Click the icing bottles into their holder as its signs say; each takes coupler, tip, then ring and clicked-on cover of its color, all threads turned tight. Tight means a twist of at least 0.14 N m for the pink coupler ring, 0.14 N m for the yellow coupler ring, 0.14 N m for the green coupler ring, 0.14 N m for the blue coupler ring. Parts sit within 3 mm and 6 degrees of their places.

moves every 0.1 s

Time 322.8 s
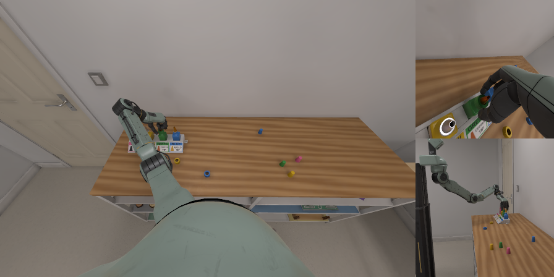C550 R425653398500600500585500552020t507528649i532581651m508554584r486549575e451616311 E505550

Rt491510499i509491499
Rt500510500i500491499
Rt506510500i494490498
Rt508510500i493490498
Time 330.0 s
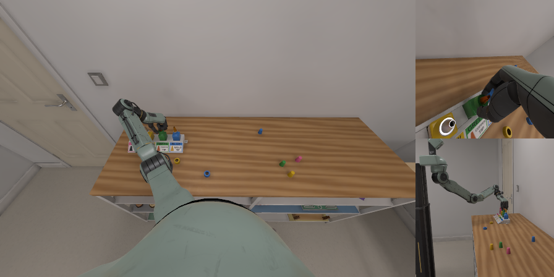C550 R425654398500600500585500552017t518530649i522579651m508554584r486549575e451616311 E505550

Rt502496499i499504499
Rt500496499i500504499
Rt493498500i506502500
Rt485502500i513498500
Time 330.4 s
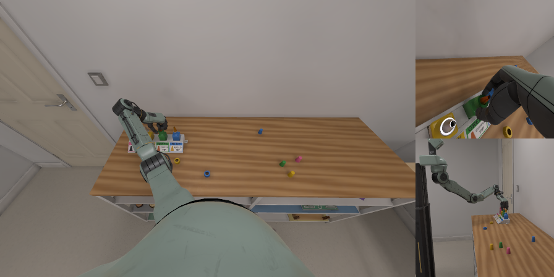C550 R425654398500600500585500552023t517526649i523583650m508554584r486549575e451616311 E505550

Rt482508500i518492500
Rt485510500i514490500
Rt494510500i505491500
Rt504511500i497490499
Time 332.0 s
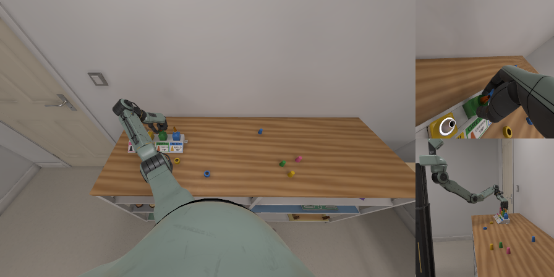C550 R425654398500600500585500552018t518530649i521580651m508554584r486549575e451616311 E505550

Rt501496499i499505499
Rt497497499i503503499
Rt489501500i511500500
Rt483506500i517494500
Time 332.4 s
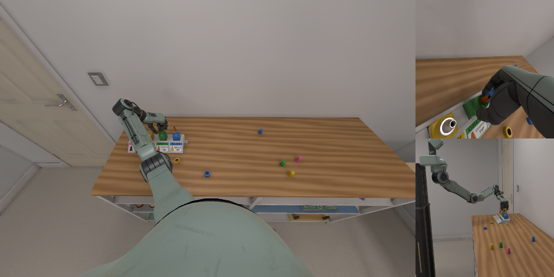C550 R425654398500600500585500552023t514526649i526583650m508554584r486549575e451616311 E505550

Rt482510500i516490500
Rt490510500i508490500
Rt500510500i500491499
Rt508511500i495490498
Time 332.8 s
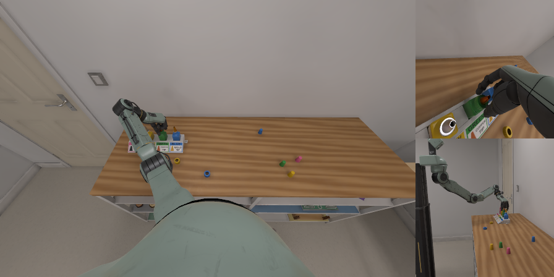C550 R425654398500600500585500552006t498538649i540572650m508554584r486549575e451616311 E505550

Rt509510499i494490497
Rt510506500i495493498
Ri495494498
R500500500t510505500i494494498
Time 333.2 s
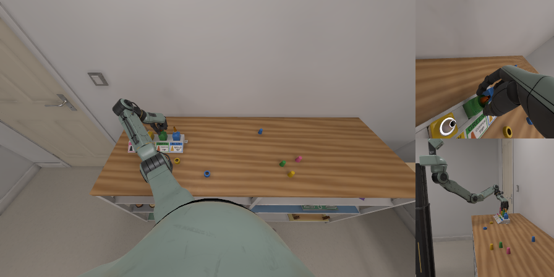C550 R425654398500600500585500552005t501538649i538571650m508554584r486549575e451616311 E505550

Rt510505500i494494498
Rt510506499i494494497
Rt510506499i494494497
Rt510507498i494493497
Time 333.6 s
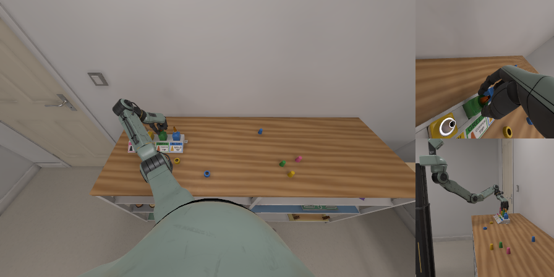C550 R425654398500600500585500552010t505535649i534575650m508554584r486549575e451616311 E505550

Rt510507499i495493498
hold
Rt500499500i500502500
Rt498496500i503504500
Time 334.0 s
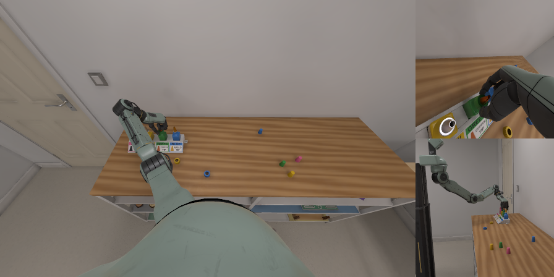C550 R425654398500600500585500552015t509532649i530578651m508554584r486549575e451616311 E505550

Rt497497499
Rt495500500i505500500
Rt492504500i507496500
R501500500t491507500i508494500
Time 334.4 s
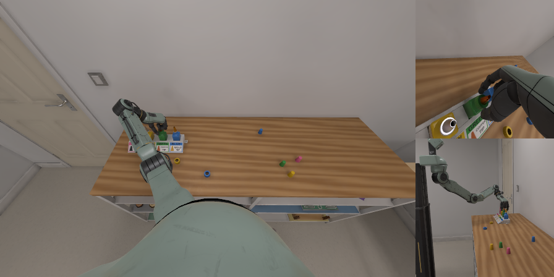C550 R425654398500600500585500552017t503531649i536579651m508554584r486549575e451616311 E505550

Rt494507500i505493500
Rt500507500i500493499
Rt506509500i495491498
Rt509510499i493490497
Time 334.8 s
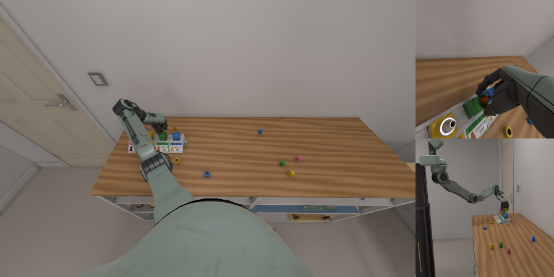C550 R425654398500600500585500552004t499539649i539570650m508554584r486549575e451616311 E505550

Rt510506500i495493498
hold
hold
Ri496493498
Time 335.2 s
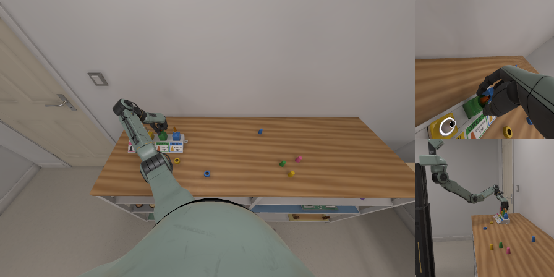C550 R425654398500600500585500552005t501538649i538571650m508554584r486549575e451616311 E505550

hold
Rt508506500i496493498
hold
Ri496493498
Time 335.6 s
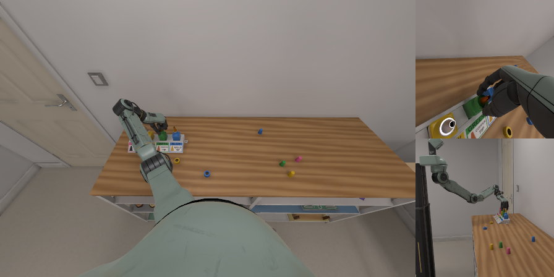C550 R425654398500600500585500552006t502537649i537572650m508554584r486549575e451616311 E505550

hold
Rt505509499i497492497
Rt500504499i500497498
Rt496499500i503502500
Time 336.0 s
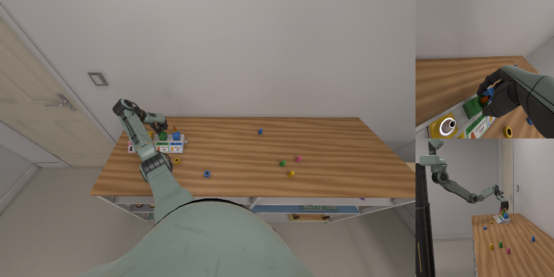C550 R425654398500600500585500552007t502537649i537572650m508554584r486549575e451616311 E505550

Rt497497500i503503500
Rt502494500i498506500
Rt510492500i490509500
Rt516492500i484508500
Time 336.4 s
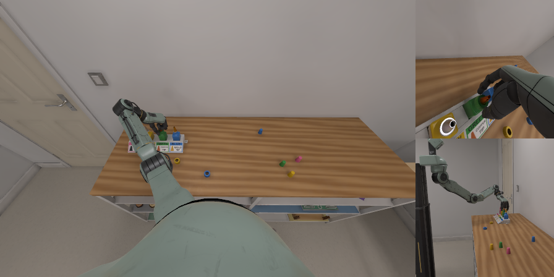C550 R425654398500600500585500552016t504531649i535579650m508554584r486549575e451616311 E505550

Rt515494500i485505500
Rt498501500i503499500m500500501r500500501
Rt501501500i499501500m500499505r501499504
Rt505500500i496502500m500499505r501499505
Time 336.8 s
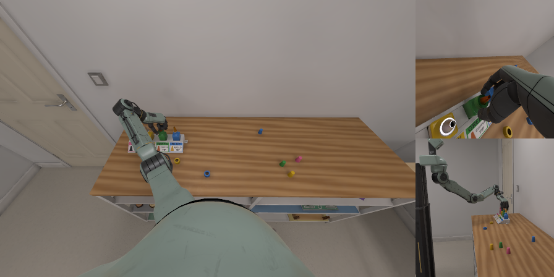C550 R425654398500600500585500552021t512528649i527583650m508553586r486549576e451616311 E505550

Ri493503500m500499504
Rt504501500i497500500
R500500500500496500500t501499500i498501500
R500500500500491500500
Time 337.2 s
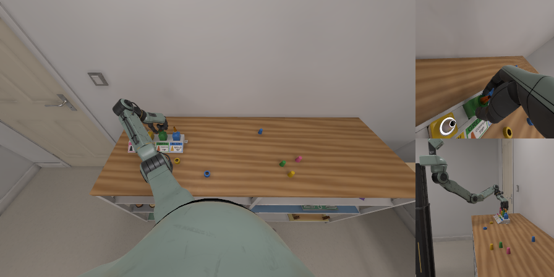C550 R425654399500600500584500554022t519528649i520585650m508552589r487548580e451617311 E505550

R501500500500483500500
R501501500500476500500
R500501500500468500500
R500501500500462501500
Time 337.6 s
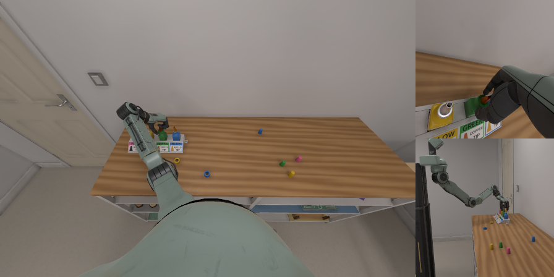C550 R425654399500600500559500581024t519526649i519586650m508552589r487548580e457626306 E505550

R500501500500460501500
R501501500500460500500
R500501500500461501500
R500501500500461501500
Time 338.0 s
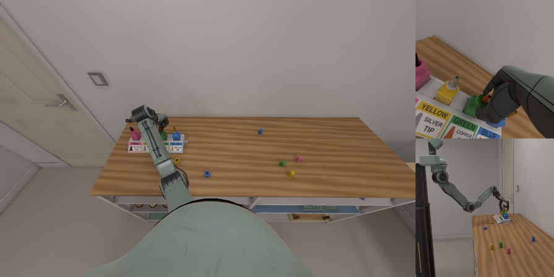C550 R424655399500600500503500600024t519526649i519586650m508552589r487548580e467635302 E505550

R500501500500461501500
R500501500500461501500
R500501500500462501500
R500500500499462501500
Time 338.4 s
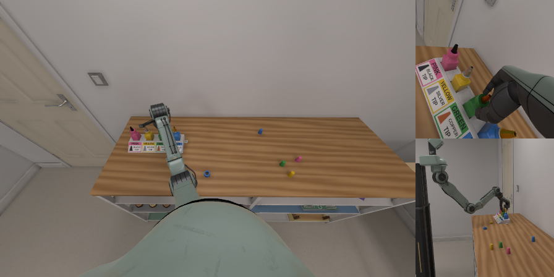C550 R424655399500600500446500584024t519526649i519586650m508552589r487548580e475636305 E505550

R500501500499461501500
R500500501499462501500
R500500500499466501500
R500500500499471501500
